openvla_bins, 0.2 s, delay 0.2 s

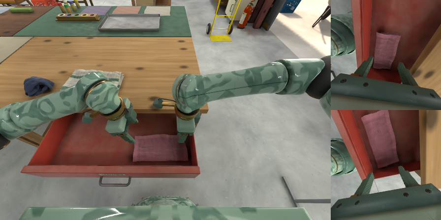R 57 75 478, -2 58 81, 1 -81 58, 70. L -119 75 474, 20 57 80, 1 -81 58, 70. Base. Head 0 54. Camera 1287, 0 -58 -81

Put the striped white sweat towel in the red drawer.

128 114 117 128 128 128 161 128 113 118 128 128 128 161 128 128 128 128 128
